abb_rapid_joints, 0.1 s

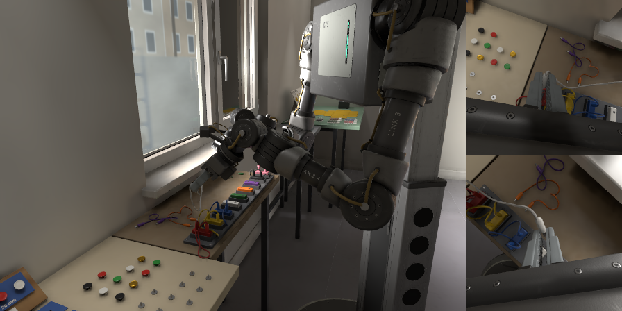R joints 4 12 -35 121 32 -89 -21, 464 -158 879, 49 10 -86, 41 -90 13, 8. L joints 12 9 -39 114 4 -75 16, 525 56 924, 67 -25 -70, -38 -92 -3, 8. Torso joints 831. Base. Camera 520 876 1235, -11 -96 -27, -99 12 -2
T_ROB_R: MoveAbsJ [4.0,12.3,-34.7,120.7,32.2,-89.1,-20.7], vmax, fine, tool0;
T_ROB_R: g_MoveTo 8.0;
T_ROB_L: MoveAbsJ [12.2,9.2,-38.9,114.3,4.2,-75.3,15.6], vmax, fine, tool0;
T_ROB_L: g_MoveTo 8.1;
Set_torso [831.1];
Set_base [0.0,0.0,0.0];

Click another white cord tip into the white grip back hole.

T_ROB_R: MoveAbsJ [-1.1,14.6,-39.6,125.2,31.6,-78.5,-14.6], vmax, fine, tool0;
T_ROB_R: g_MoveTo 0.0;
T_ROB_L: MoveAbsJ [7.2,16.3,-43.7,120.9,9.1,-71.1,16.4], vmax, fine, tool0;
T_ROB_L: g_MoveTo 0.0;
